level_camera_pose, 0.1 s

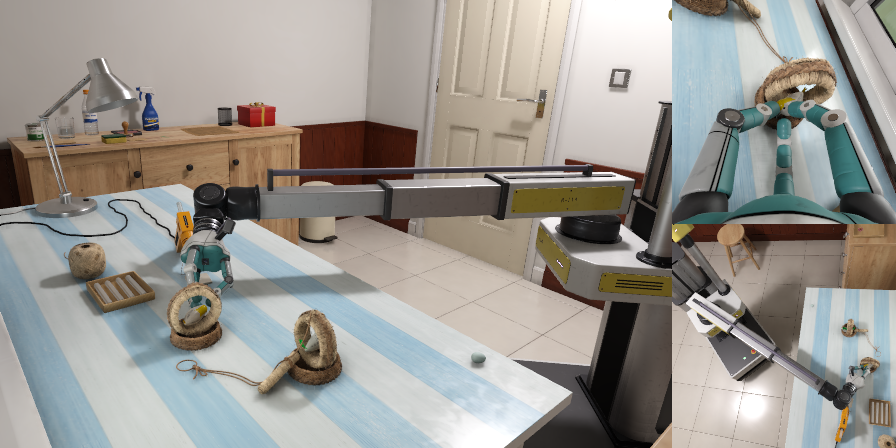R -232 446 826, 12 47 -87, -98 -6 -17, 13, tips 0 -15 147, 12 7 147, -13 8 146. Camera 498, 1 33 94, 100 -4 0
R442612456512547413402494483013t500500500i500500500m500500500

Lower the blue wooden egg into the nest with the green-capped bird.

R442612456512547413402494483023t500496499i505503499m496502500
